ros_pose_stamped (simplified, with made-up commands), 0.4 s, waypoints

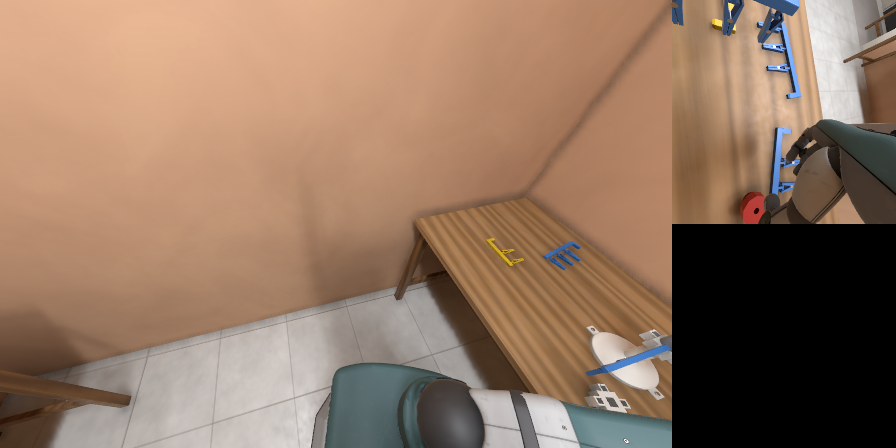R 28 -602 87, 54 -7 -84, -67 57 -48, 30, tips 16 14 111, 16 76 108, 7 44 74. Base. Head 8 46. Camera 19 183 719, 68 9 -72, 13 -99 0
pose: {position: {x: 0.0277, y: -0.6020, z: 0.0871}, orientation: {x: -0.434, y: 0.855, z: -0.161, w: 0.232}}
gripper: {position: 0.0305}
thumb: {thumb_x: 0.0162, thumb_y: 0.0143, thumb_z: 0.1107}
index: {index_x: 0.0164, index_y: 0.0759, index_z: 0.1082}
middle: {middle_x: 0.0065, middle_y: 0.0438, middle_z: 0.0743}
base: {forward: 0.0000, left: 0.0000, turn_left: 0.000}
head: {pan: 0.133, tilt: 0.810}

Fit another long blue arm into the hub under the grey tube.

pose: {position: {x: 0.0148, y: -0.5818, z: 0.0613}, orientation: {x: -0.200, y: 0.965, z: -0.064, w: 0.157}}
gripper: {position: 0.0190}
thumb: {thumb_x: 0.0165, thumb_y: 0.0230, thumb_z: 0.1066}
index: {index_x: 0.0164, index_y: 0.0692, index_z: 0.1081}
middle: {middle_x: 0.0055, middle_y: 0.0437, middle_z: 0.0743}
